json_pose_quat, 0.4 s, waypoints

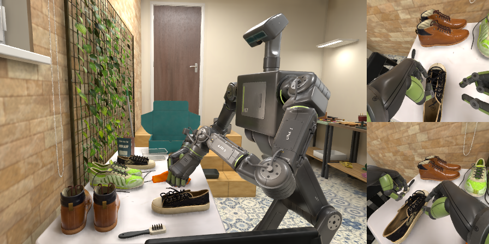R 387 -96 110, 7 74 -66, 100 -3 8, 4, tips 15 33 124, 16 60 125, 6 44 74, -10 40 66, -22 39 59. L 413 -1 108, -4 -37 -93, -92 -34 17, 8, tips 17 -30 106, 18 -63 108, 6 -43 74, -10 -40 66, -21 -39 59. Base. Camera 643 811 467, -29 -95 -13, -96 29 2
{"right": {"position": [0.387, -0.096, 0.110], "rotation": [0.259, -0.643, -0.647, -0.318], "gripper": 0.004, "thumb": [0.015, 0.033, 0.124], "index": [0.016, 0.060, 0.125], "middle": [0.006, 0.044, 0.074], "ring": [-0.010, 0.040, 0.066], "little": [-0.022, 0.039, 0.059]}, "left": {"position": [0.413, -0.001, 0.108], "rotation": [0.166, 0.815, -0.548, 0.090], "gripper": 0.008, "thumb": [0.017, -0.030, 0.106], "index": [0.018, -0.063, 0.108], "middle": [0.006, -0.043, 0.074], "ring": [-0.010, -0.040, 0.066], "little": [-0.021, -0.039, 0.059]}, "base": [0.000, 0.000, 0.000]}

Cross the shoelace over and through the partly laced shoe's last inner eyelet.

{"right": {"position": [0.386, -0.095, 0.110], "index": [0.015, 0.061, 0.125], "little": [-0.021, 0.039, 0.059]}, "left": {"position": [0.433, -0.021, 0.085], "rotation": [0.179, 0.844, -0.493, 0.113], "thumb": [0.018, -0.030, 0.106], "index": [0.017, -0.063, 0.108], "ring": [-0.010, -0.041, 0.066], "little": [-0.022, -0.039, 0.059]}}
